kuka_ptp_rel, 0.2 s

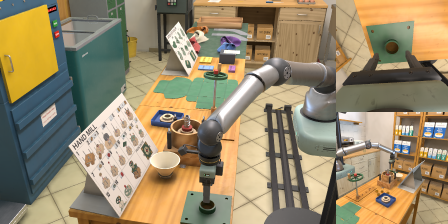R joints -48 65 12 47 -12 68 58, 467 563 87, 0 0 -100, 0 -100 0, 76. Torso joints 576. Base. Camera 382 1473 851, 20 -87 -46, -98 -22 -2

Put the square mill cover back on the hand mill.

PTP_REL {A1 -0.05, A2 1.15, A3 -0.17, A4 0.13, A5 -0.05, A6 -1.28, A7 0.03}
